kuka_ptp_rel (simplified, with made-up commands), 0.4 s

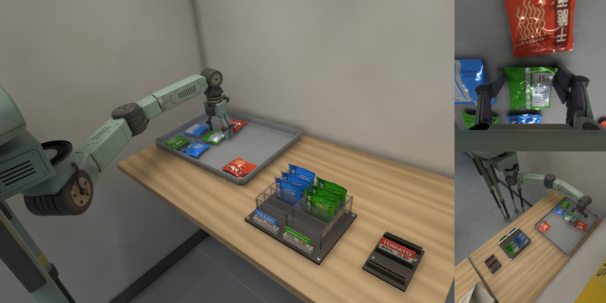R joints -39 91 82 50 94 96 -19, 886 168 838, 0 0 -100, 14 -99 0, 88. Torso joints 618. Base. Camera 156 -702 1438, 56 64 -53, 70 -71 -12

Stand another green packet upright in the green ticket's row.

PTP_REL {A1 0.05, A2 -0.05, A3 0.06, A4 -0.14, A5 0.01, A6 -0.01, A7 0.09}
GRIP(56.9)
